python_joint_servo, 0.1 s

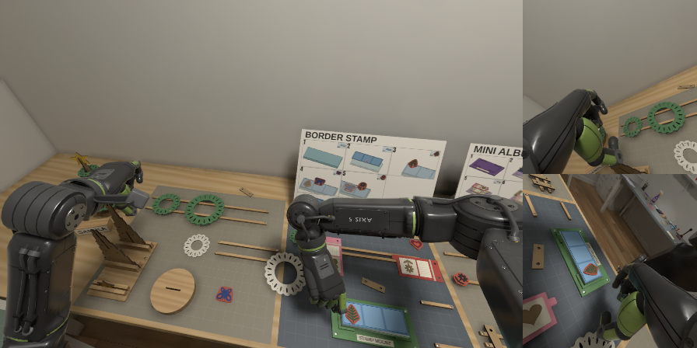R joints 73 30 -99 101 -80 100 50, 317 -149 58, 0 0 -100, -92 -40 0, 27, tips 16 17 107, 16 76 107, 6 43 74, -10 40 66, -22 39 59. L joints 20 27 2 137 19 -98 21, 464 280 251, 34 3 -94, -94 -8 -34, 27, tips 16 -18 106, 16 -76 108, 6 -44 74, -10 -40 66, -22 -39 59. Torso joints 457. Base. Camera 107 0 633, 74 -1 -67, -1 -100 0
right.servo_j([1.280, 0.527, -1.730, 1.769, -1.389, 1.746, 0.877])
right.gripper.move(0.027)
right.move_thumb(0.016, 0.017, 0.107)
right.move_index(0.016, 0.076, 0.107)
right.move_middle(0.006, 0.043, 0.074)
right.move_ring(-0.010, 0.040, 0.066)
right.move_little(-0.022, 0.039, 0.059)
left.servo_j([0.346, 0.472, 0.034, 2.387, 0.324, -1.703, 0.360])
left.gripper.move(0.027)
left.move_thumb(0.016, -0.018, 0.106)
left.move_index(0.016, -0.076, 0.108)
left.move_middle(0.006, -0.044, 0.074)
left.move_ring(-0.010, -0.040, 0.066)
left.move_little(-0.022, -0.039, 0.059)
torso.move(0.457)
base.move(0.000, 0.000, 0.000)

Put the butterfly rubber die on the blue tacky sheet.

right.servo_j([1.313, 0.379, -1.783, 1.756, -1.446, 1.813, 0.727])
right.move_index(0.016, 0.076, 0.108)
right.move_ring(-0.010, 0.040, 0.065)
right.move_little(-0.021, 0.039, 0.060)
left.servo_j([0.344, 0.472, 0.035, 2.388, 0.325, -1.702, 0.360])
left.move_thumb(0.017, -0.017, 0.106)
left.move_index(0.017, -0.076, 0.108)
left.move_little(-0.021, -0.039, 0.059)
